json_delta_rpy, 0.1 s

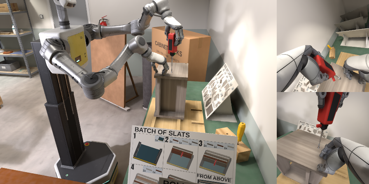R 682 -70 1077, 4 36 -93, 100 -2 3, 24, tips 15 31 134, 24 70 136, 7 71 135, -11 72 131. L 750 -35 1240, 1 0 -100, -83 56 -1, 35, tips 14 -25 134, 24 -76 135, 6 -76 135, -11 -65 130. Base. Camera 807 -1200 1509, -20 87 -45, 98 21 -3

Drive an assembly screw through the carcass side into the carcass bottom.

{"left": {"position": {"x": 0.2, "y": -0.1, "z": -0.5}, "grip": 0.19, "ring": {"ring_x": 0.2, "ring_y": 1.8, "ring_z": -0.3}}}
